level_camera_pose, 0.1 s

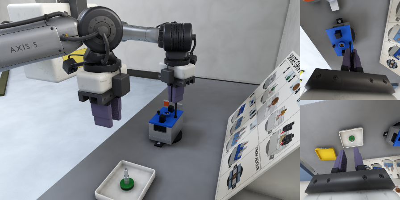R -90 206 386, 0 100 0, 40 0 92, 22. L 73 248 584, 0 100 0, 68 0 -73, 5. Base. Camera 390, -1 40 92, 100 2 0
R477551347500600500540500592022 L518562396500600500568500427005 B500500500

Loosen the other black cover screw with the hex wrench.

L518562396500600500595500468000
